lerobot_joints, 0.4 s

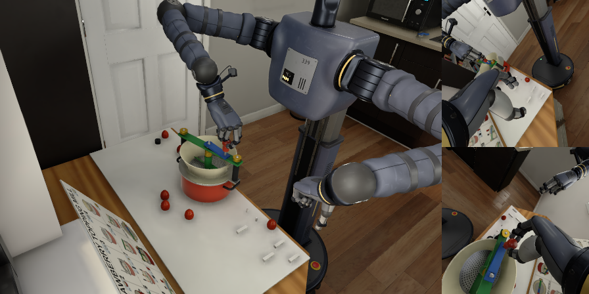R joints 103 31 -107 115 110 -45 -24, 391 7 247, 0 -7 -100, -15 99 -6, 19, tips 15 27 124, 24 62 125, 6 61 125, -10 42 56, -22 42 51. L joints 107 76 -113 100 130 -86 -96, 401 353 249, 0 0 -100, 42 91 0, 56, tips 15 -12 124, 24 -82 125, 7 -82 125, -10 -40 66, -21 -39 59. Torso joints 781. Camera 925 634 827, -51 -63 -59, -80 59 6
{"right_j1.pos": 103.0, "right_j2.pos": 30.7, "right_j3.pos": -107.2, "right_j4.pos": 114.7, "right_j5.pos": 109.7, "right_j6.pos": -44.7, "right_j7.pos": -23.9, "right_grip.pos": 20, "right_thumb_x.pos": 15.4, "right_thumb_y.pos": 27.5, "right_thumb_z.pos": 124.5, "right_index_x.pos": 24.5, "right_index_y.pos": 61.6, "right_index_z.pos": 125.3, "right_middle_x.pos": 6.3, "right_middle_y.pos": 61.1, "right_middle_z.pos": 125.1, "right_ring_x.pos": -10.3, "right_ring_y.pos": 42.1, "right_ring_z.pos": 56.4, "right_little_x.pos": -21.8, "right_little_y.pos": 41.6, "right_little_z.pos": 51.4, "left_j1.pos": 106.9, "left_j2.pos": 75.7, "left_j3.pos": -113.0, "left_j4.pos": 99.5, "left_j5.pos": 129.8, "left_j6.pos": -85.6, "left_j7.pos": -96.2, "left_grip.pos": 58, "left_thumb_x.pos": 15.3, "left_thumb_y.pos": -11.5, "left_thumb_z.pos": 124.3, "left_index_x.pos": 24.0, "left_index_y.pos": -81.9, "left_index_z.pos": 125.5, "left_middle_x.pos": 6.7, "left_middle_y.pos": -82.2, "left_middle_z.pos": 124.8, "left_ring_x.pos": -9.6, "left_ring_y.pos": -40.3, "left_ring_z.pos": 65.8, "left_little_x.pos": -21.1, "left_little_y.pos": -38.8, "left_little_z.pos": 59.3, "t1.pos": 780.8}

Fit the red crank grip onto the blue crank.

{"right_j1.pos": 101.5, "right_j2.pos": 30.6, "right_j3.pos": -108.0, "right_j4.pos": 114.6, "right_j5.pos": 108.0, "right_j6.pos": -43.6, "right_j7.pos": -23.8, "right_grip.pos": 4, "right_thumb_x.pos": 16.8, "right_thumb_y.pos": 41.6, "right_thumb_z.pos": 120.8, "right_index_x.pos": 22.9, "right_index_y.pos": 53.3, "right_index_z.pos": 122.6, "right_middle_x.pos": 6.0, "right_middle_y.pos": 54.0, "right_middle_z.pos": 122.3, "right_ring_x.pos": -10.5, "right_ring_y.pos": 42.3, "right_ring_z.pos": 56.2, "right_little_x.pos": -21.1, "right_little_y.pos": 40.8, "right_little_z.pos": 52.0, "left_j1.pos": 106.9, "left_j2.pos": 75.7, "left_j3.pos": -113.0, "left_j4.pos": 99.5, "left_j5.pos": 129.9, "left_j6.pos": -85.6, "left_j7.pos": -96.2, "left_grip.pos": 58, "left_thumb_x.pos": 15.4, "left_thumb_y.pos": -12.0, "left_thumb_z.pos": 124.3, "left_index_x.pos": 23.9, "left_index_y.pos": -81.6, "left_index_z.pos": 125.4, "left_middle_x.pos": 6.6, "left_middle_y.pos": -81.5, "left_middle_z.pos": 124.8, "left_ring_x.pos": -9.7, "left_ring_y.pos": -40.2, "left_ring_z.pos": 65.3, "left_little_x.pos": -20.8, "left_little_y.pos": -39.2, "left_little_z.pos": 59.1, "t1.pos": 780.8}
